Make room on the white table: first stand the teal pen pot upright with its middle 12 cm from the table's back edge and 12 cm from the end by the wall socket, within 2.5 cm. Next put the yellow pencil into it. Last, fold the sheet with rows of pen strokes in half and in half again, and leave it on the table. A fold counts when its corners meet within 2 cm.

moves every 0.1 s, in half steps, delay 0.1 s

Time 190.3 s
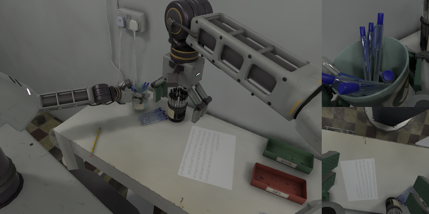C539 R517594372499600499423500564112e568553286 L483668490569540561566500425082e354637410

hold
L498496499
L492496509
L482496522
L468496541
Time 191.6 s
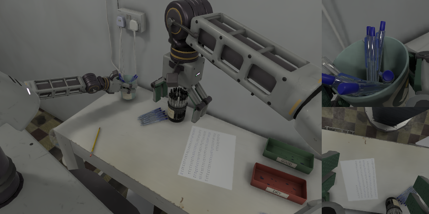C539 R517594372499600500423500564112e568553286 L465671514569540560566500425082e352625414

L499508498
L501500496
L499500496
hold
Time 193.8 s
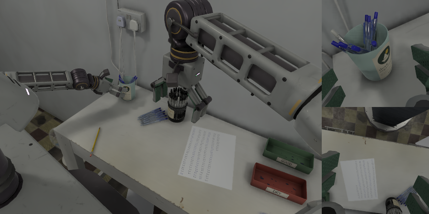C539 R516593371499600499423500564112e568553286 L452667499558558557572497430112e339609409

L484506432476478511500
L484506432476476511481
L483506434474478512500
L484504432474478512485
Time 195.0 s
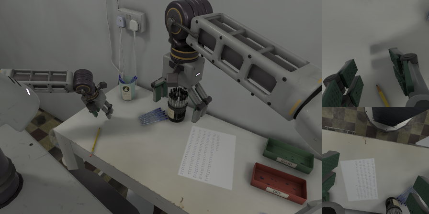C539 R517594372499600499423500564112e568553286 L441673456513594532598493479050e338606408

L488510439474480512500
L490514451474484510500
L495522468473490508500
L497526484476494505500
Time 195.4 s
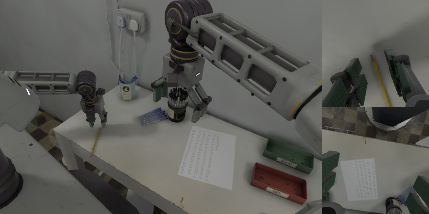C539 R517593372499600500423500564112e568553286 L438676444502599515600499495042e340609409

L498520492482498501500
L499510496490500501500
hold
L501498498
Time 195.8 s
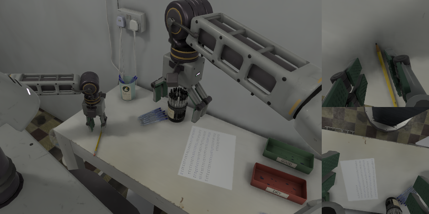C539 R517594372499600499423500564112e568553286 L437681442500600501600500497042e342613411

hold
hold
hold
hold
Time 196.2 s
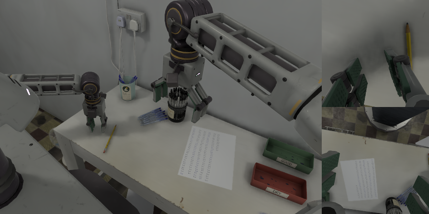C539 R517593371499600500423500564112e568553286 L438681442499600501600501497042e343613411

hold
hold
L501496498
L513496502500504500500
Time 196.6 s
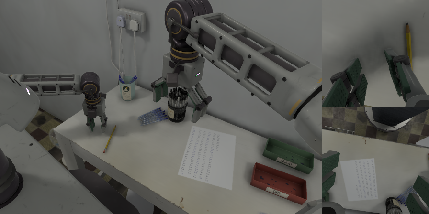C539 R517594372499600499423500564112e568553286 L438681442499600501600501497042e343613411

L529498508500506500500
L550500512500510500500
L563500517499514498500
L561502515499514498500
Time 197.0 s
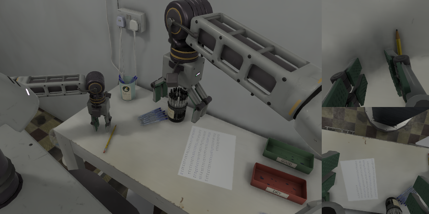C539 R517593372499600500423500564112e568553286 L444681445500600500600500493042e348620414

L546506514502512499484
L527512507
L509518502
R499496496 L499518498500500500500
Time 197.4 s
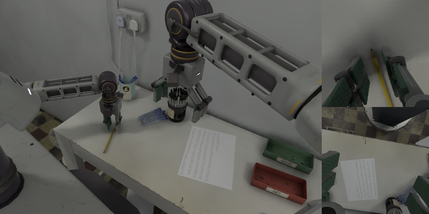C539 R517594372499600499423500564112e568553286 L454683448500600500599500484026e358628417

L499512496
L501504498
hold
hold
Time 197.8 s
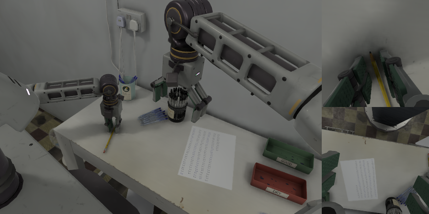C539 R516593371499600500423500564112e568553286 L454686448500600500599500484026e358629417

L499502498500500500490
L499502498500500500490
L499500496500500500478
L499500496
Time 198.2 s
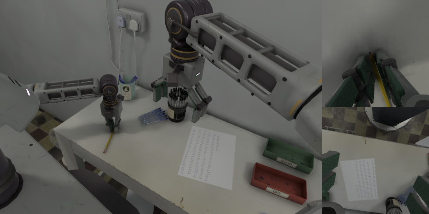C539 R517593372499600500423500564112e568553286 L454686448500600500599500484016e358629417

hold
hold
hold
hold
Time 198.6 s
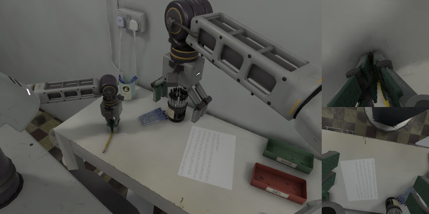C539 R517593372499600499423500564112e568553286 L454687448500600501599500484007e358629417

L499496498
L499484498
L499470498
L499462498
L499464498
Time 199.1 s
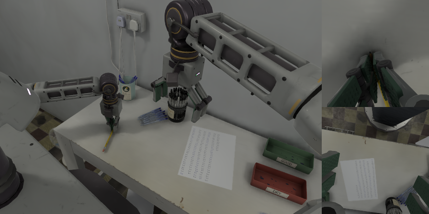C539 R517593372499600499423500564112e568553286 L454684448500600500599500484007e358628417

L501476498
hold
hold
hold
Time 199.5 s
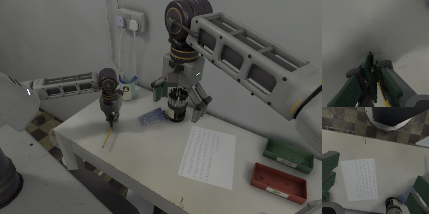C539 R517593372499600500423500564112e568553286 L454679448500600500599500484007e358627418

L499488504503502497500
L500478513509504495500
L500464527518508490500
L499452540523512487500
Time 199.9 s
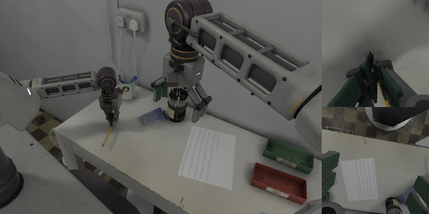C539 R517593372499600499423500564112e568553286 L454677450502600503598499483007e357626417

L500444548526514484500
L500444548528514483500
L500442550530516483500
L502442548530516483500
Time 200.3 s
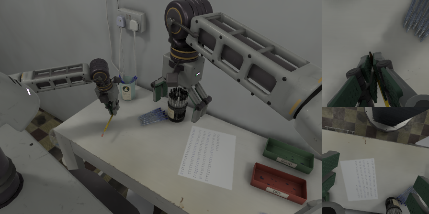C539 R517593372499600499423500564112e568553286 L454666460514596522596492472007e351619415

L500440550530514483500
L500440550530514483500
L500440550530514483500
L502440548528514483500
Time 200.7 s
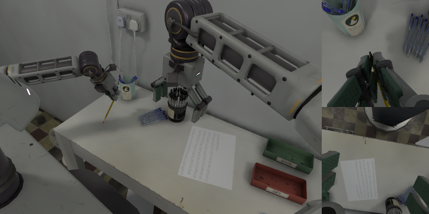C539 R517593372499600499423500564112e568553286 L454654472530586541590489458007e343611412

L500440548530516483500
L500440548531516485500
L500440548530514483500
L500440548530514483500
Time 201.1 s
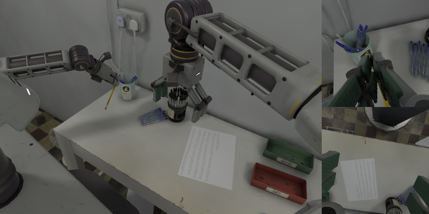C539 R517593372499600499423500564112e568553286 L454641483545571554583489445007e338603408

L500440548530514483500
L500440548528514483500
L500440548528516483500
L502440548530514483500
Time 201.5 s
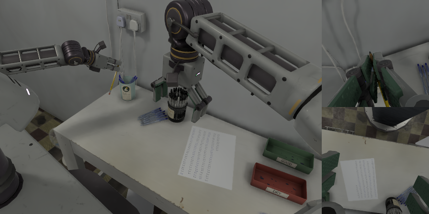C539 R517593372499600500423500564112e568553286 L454628495560551562575492434007e335598405

L510448549528512483500
L522456552525510484500
L539472555519506488500
L554486555514504490500
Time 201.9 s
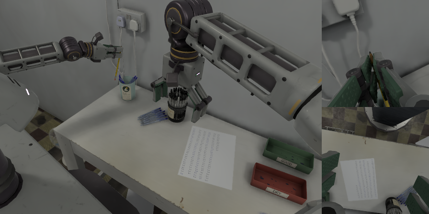C539 R516593372499600500423500564112e568553286 L457617506571530564567498426007e337602407

L556500548508502493500e564568541
L551508539505500494500e563552536
L534510523
L517510509
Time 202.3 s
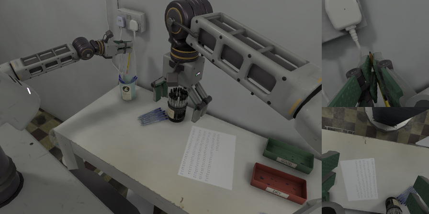C539 R517593372499600499423500564112e568553286 L468617518574521564566500425007e349616415

L506504500
hold
L501498496
hold
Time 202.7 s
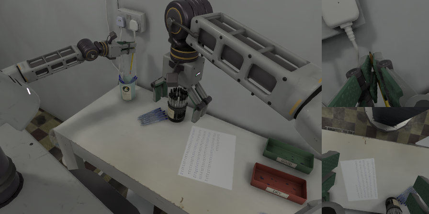C539 R517593371499600500423500564112e568553286 L470619520574521564566500425007e352618417

hold
L501496496
L500500494
L498508492
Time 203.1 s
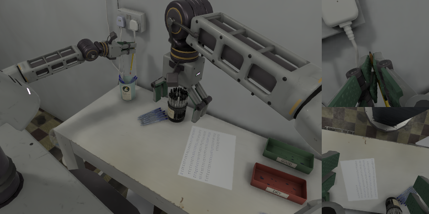C539 R517593372499600499423500564112e568553286 L470619520574521564566500425007e352618417

L496524493
L493540490
L490552488
L490556488
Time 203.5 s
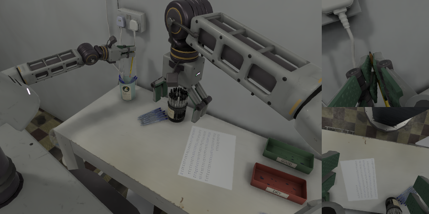C539 R517593372499600500423500564112e568553286 L469625519574521564566500425007e351619416

L492552488
L492546488
L492544488
L493542490
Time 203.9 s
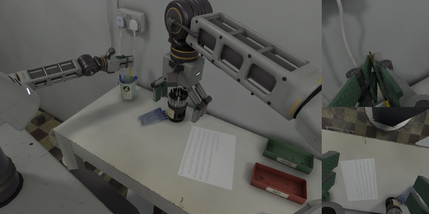C539 R517593372499600499423500564112e568553286 L467638518574521564566500425007e349622414

L493540490
L495538489
L495530491
L496520493
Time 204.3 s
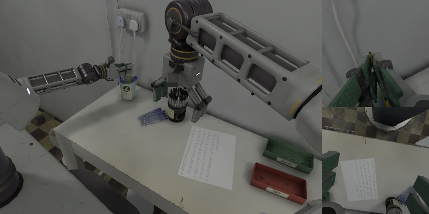C539 R517593372499600499423500564112e568553286 L466648516574521564566500425007e349626412

L498508494
hold
hold
hold
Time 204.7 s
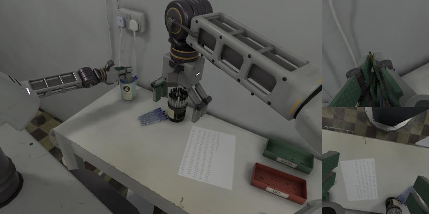C539 R517593372499600499423500564112e568553286 L465651516574521564566500425007e349628411

hold
L498496494
L500496494
hold
hold
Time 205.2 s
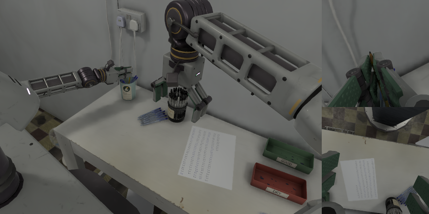C539 R517593372499600499423500564112e568553286 L465651516574521564566500425007e348628411

hold
R506510500500506500493 L500496494500498500525
R514526504500512500485
R526548511500522500500 L501498496
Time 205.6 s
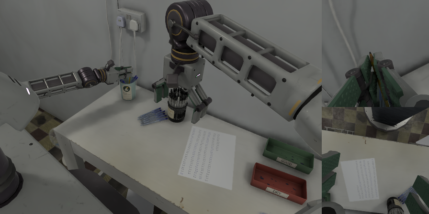C539 R517595372499600499425500566106e568553286 L466651515573521565566499425014e349629411

R534568517502530499490 L499492496
R539578520502534499500e512522505 L490488488
R542580521500536500492e511522507 L482480476
R539578520500536500500e510526512 L480478462497496505500e475484487
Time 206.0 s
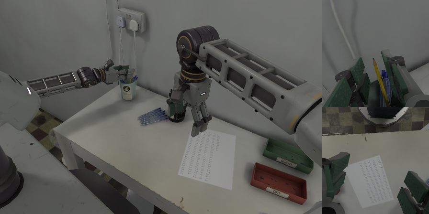C539 R525611377499600499442500582087e571558286 L464650514573521565566500425032e348628410

R539578520502536499492e510528514 L485478448492492509500e473484485
R542578521502536499500e508528514 L503486439485486513500e488500489
R544580520502536499493e507528517 L519498436480482518500e508520500
R544584522502536499500e506530521 L529506435477480519500e526532509
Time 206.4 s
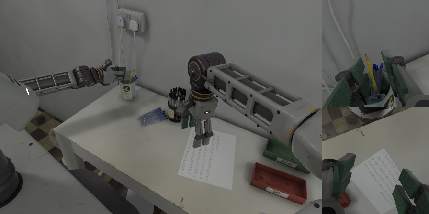C539 R534629382499600499467500595072e573563288 L463647503566532568572499431032e342626406

R542584523502536499493e505532524 L532508432477478519494
R540580523502536499500e504532526 L530508431477482519500
R540580522502536499493e504536526 L526512427474488518491
R539580520501538498500e502534527 L525516422471496515500
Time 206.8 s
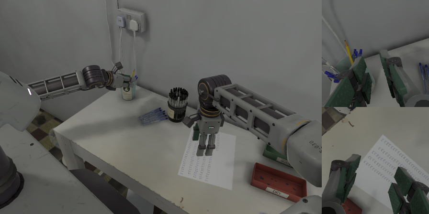C539 R543649388499600499495501600057e574570293 L469650489549553569582499442023e348632409

R542582521501538498500e498534530 L524524413467504510493
R537578520502532499500 L522528412466510506500
R532580518502530499500 L521532408466514504496
R522576512502520499500 L519530409465516502500
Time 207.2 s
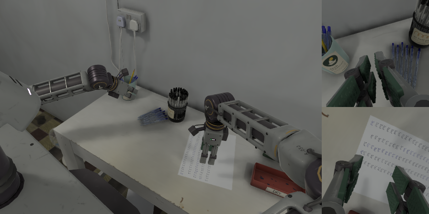C539 R552668393500600499522501597052e575577298 L474656471547571552580490441009e353635411

R512570505502510499497 L519530411463514503495
R506558500502506499500 L518528413464514504500e523524501
R501548498 L517526418468514503500e523526499
R499532498 L514520435475510501500
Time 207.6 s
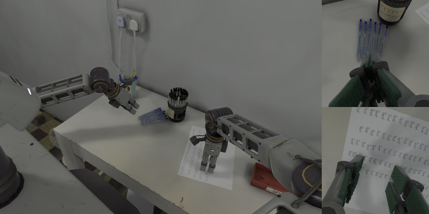C539 R555683395500600500531500595049e574585302 L478663452550583527574476437000e355637411

R499522498 L508514458484508501500
R499510498 L504506478
R499506496 L502500491496502501500
L501496498498500501500
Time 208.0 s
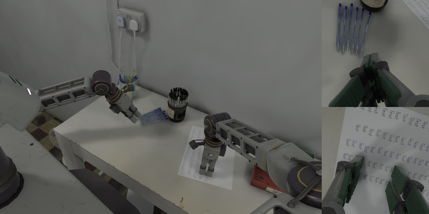C539 R554687395500600500530500595049e574588304 L480666444550585516571470437000e356640410

L500496500
hold
R499506496
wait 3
L500498500
hold
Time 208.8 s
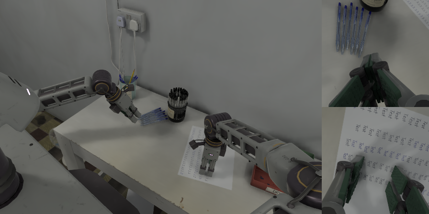C539 R554687395500600500530500595049e574588304 L480666444550585515572470437000e357640410

hold
hold
R489504491
R476504482500502500500
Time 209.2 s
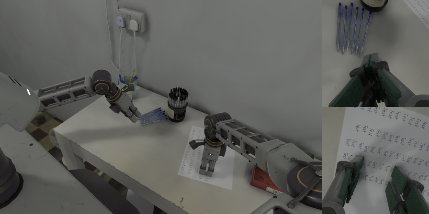C539 R554687395500600500530500595049e574588304 L480666445550585515572470437000e357640410

R455504469500508500500e498488501
R438504460500510500500
R426504453500510500500
R421504451500512500500
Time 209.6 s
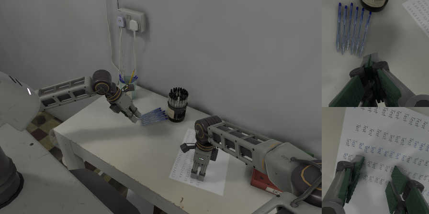C539 R544687389500600500536500593049e574585302 L480666445550585515571470437000e357640410

R420506449500512500500
R423506450500512500500
R421506452500512500500e489488514
R419506459500512500500
